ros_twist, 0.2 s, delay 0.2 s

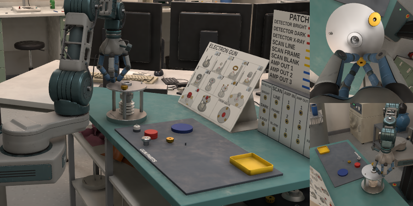R 365 433 160, 0 0 -100, -97 24 0, 21, tips 0 -20 156, 20 0 156, 0 20 156, -20 0 156. Base. Camera 217 -1446 625, 16 94 -29, 99 -16 2

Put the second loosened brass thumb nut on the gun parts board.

twist: {linear: {x: 0.000, y: 0.003, z: 0.007}, angular: {x: 0.00, y: 0.00, z: 1.04}}
gripper: {position: 0.006}
thumb: {thumb_x: 0.000, thumb_y: 0.000, thumb_z: 0.000}
index: {index_x: 0.000, index_y: 0.000, index_z: 0.000}
middle: {middle_x: 0.000, middle_y: 0.000, middle_z: 0.000}
ring: {ring_x: 0.000, ring_y: 0.000, ring_z: 0.000}
cmd_vel: {linear: {x: 0.000, y: 0.000}, angular: {z: 0.00}}
